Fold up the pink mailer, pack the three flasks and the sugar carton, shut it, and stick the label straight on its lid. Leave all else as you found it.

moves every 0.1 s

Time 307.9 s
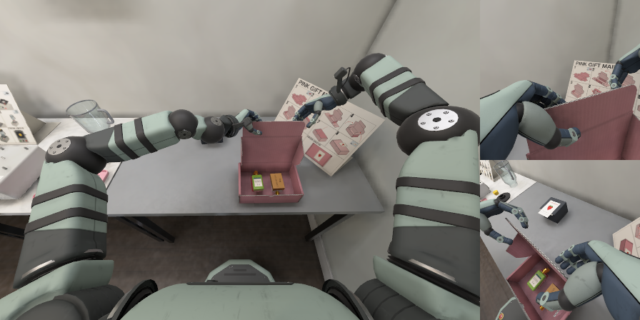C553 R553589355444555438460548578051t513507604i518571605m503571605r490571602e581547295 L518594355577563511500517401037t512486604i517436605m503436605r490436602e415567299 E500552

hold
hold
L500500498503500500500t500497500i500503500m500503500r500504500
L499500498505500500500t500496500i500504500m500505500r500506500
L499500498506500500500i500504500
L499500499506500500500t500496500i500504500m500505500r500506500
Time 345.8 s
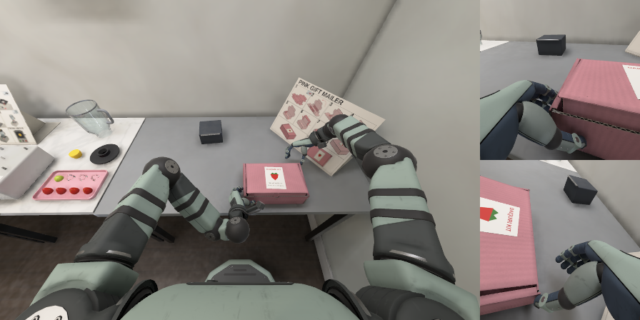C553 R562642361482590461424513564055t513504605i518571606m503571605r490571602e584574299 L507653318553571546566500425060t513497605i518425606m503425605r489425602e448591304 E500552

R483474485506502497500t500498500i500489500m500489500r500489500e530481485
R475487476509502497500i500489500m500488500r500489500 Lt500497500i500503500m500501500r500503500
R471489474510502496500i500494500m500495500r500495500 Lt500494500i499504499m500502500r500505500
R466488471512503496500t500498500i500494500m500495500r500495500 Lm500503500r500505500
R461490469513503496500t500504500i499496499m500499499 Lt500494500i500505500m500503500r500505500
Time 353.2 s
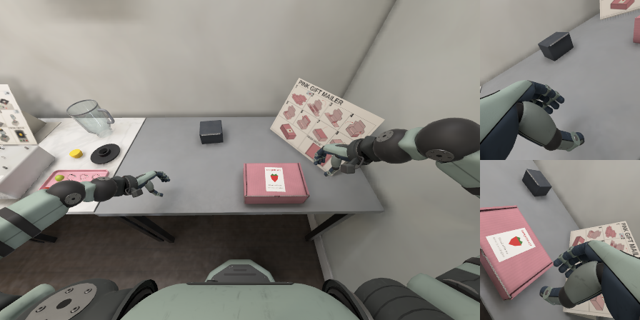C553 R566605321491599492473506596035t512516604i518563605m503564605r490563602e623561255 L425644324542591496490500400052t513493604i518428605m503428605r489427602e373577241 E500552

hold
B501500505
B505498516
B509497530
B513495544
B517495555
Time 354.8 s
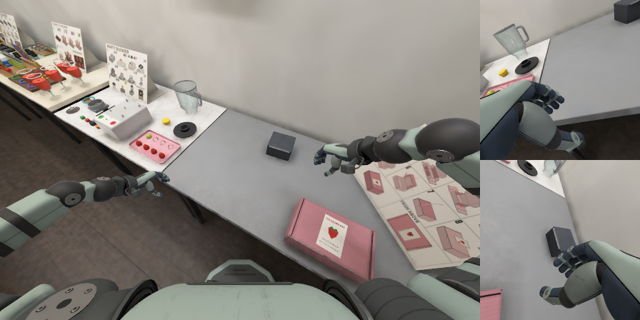C553 R566605321491599492473506596035t512516604i518563605m503564605r490563602e623561255 L425644324542591496490500400052t513493604i518428605m503428605r489427602e373577241 E500552

hold
hold
hold
hold
hold
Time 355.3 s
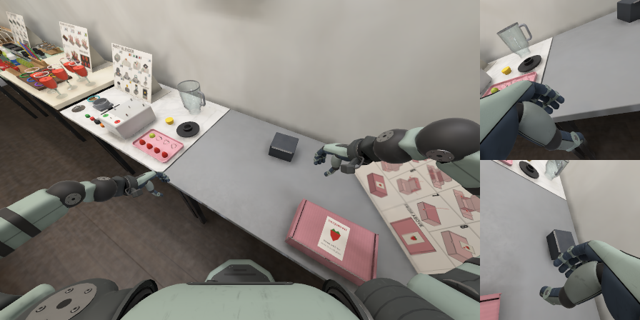C553 R566605321491599492473505596035t512516604i518563605m503564605r490563602e623561255 L425644324542591496490500400052t513493604i518428605m503428605r489427602e373577242 E500552

R520492507500502500500
R540483513500504500500
R550479516500505500500
R550481516500506499500e500491494
R548481516500506499500e498485496
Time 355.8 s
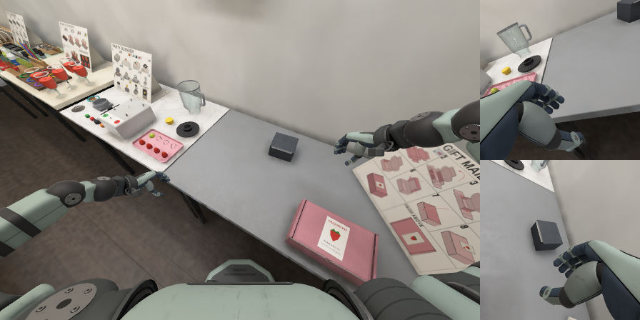C553 R582599327491599492479506598035t512516604i518563605m503564605r490563602e623560252 L425644324542591496490500400052t513493604i518428605m503428605r489427602e373577242 E500552

R548479516500506499500e496482499
R548481514500507499500e495482501
R551482512500509499500e494481501
R552484508500511498500e494484502
R553485504501514498500
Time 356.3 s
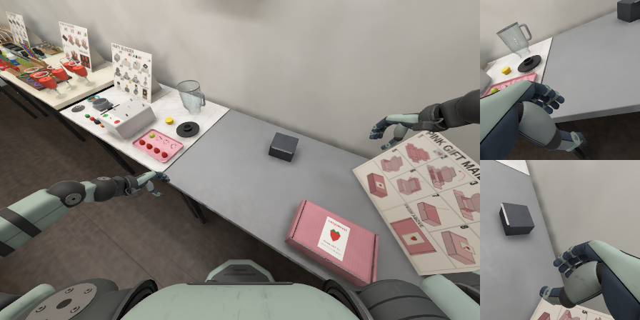C553 R611588335491599493495506600035t512516604i518563605m503564605r490563602e621551251 L425644324542591496490500400052t513493604i518428605m503428605r489427602e373577241 E500552

R553488499500517498500
R553490495500519497500
R553492491500521497500e497491498
R553494486500524497500
R551496482500526497500
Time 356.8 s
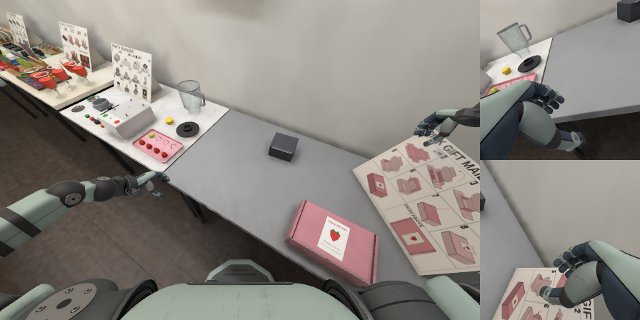C553 R640584332493600496531506595035t512516604i518563605m503564605r490563602e619547251 L425644324542591496490500400052t513493604i518428605m503428605r489427602e373577241 E500552

R550499478500528497500
R549501475500529497500
R548502474500529496500
R548502473500530496500
R547502473500530496500
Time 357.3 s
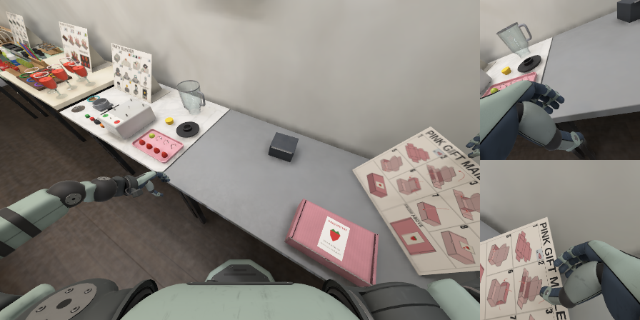C553 R666584320496600500575503566035t512516604i518563605m503564605r490563602e620547249 L425644324542591496490500400052t513493604i518428605m503428605r489427602e373578242 E500552

R546502473500530497500
R543502475500528497500
R527501484500518498500
R510500494
R500499499500501499500
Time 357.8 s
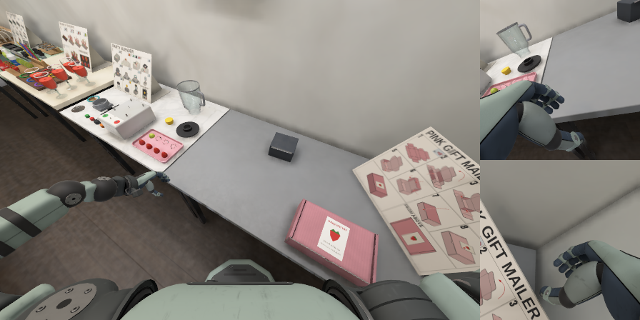C553 R684585310499600500594501534035t512516604i518563605m503564605r490563602e617545255 L425644324542591496490500400052t513493604i518428605m503428605r489427602e373578241 E500552

hold
R499500499
hold
R499502499499500501500t500502500i500498500m500498500r500498500
R499511497498501505500t500504500i500495500m500495500r500496500
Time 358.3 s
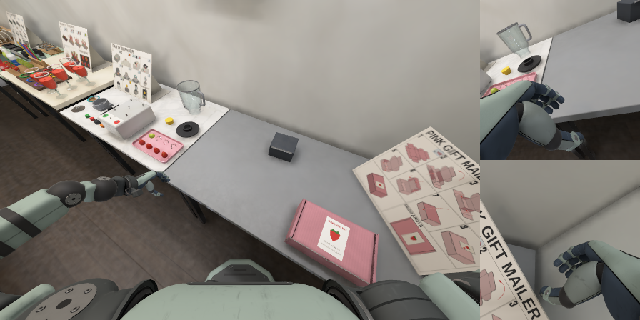C553 R684586310499600500594501534035t512516604i518563605m503563605r490563602e617546256 L425644324542591496490500400052t513493604i518428605m503428605r489427602e373578242 E500552

R498521496497503509500t501507499i500496499m500498499
R494524497497502510500t500501500i500499500m500499500r500499500
R491523498497501510500t500500501i500499500m500499500r500499500e492509523
R490521497497500510500t501509498i500494499m500496499e492510522
R489519497497500509500t500499500i500500501m500499500e494511518
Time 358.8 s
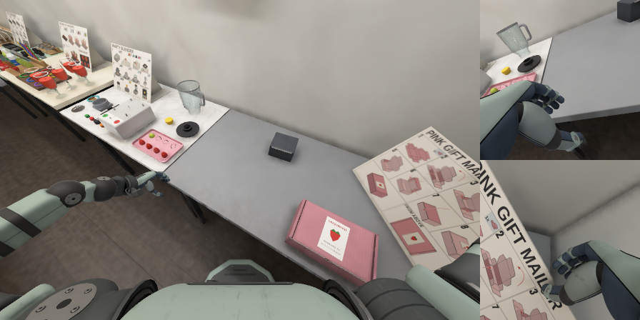C553 R680597309482598494593519531026t513521604i518558605m503559605r490560602e614550267 L425644324542591496490500400052t513493604i518428605m503428605r489427602e373577241 E500552

R492512498498500506500t500499500i500500501m500499500e497507510
Ri500502501e499503504
hold
Rt500500501i500496499m500499500r500498500
Rt500504500i500493499m500496500r500495500
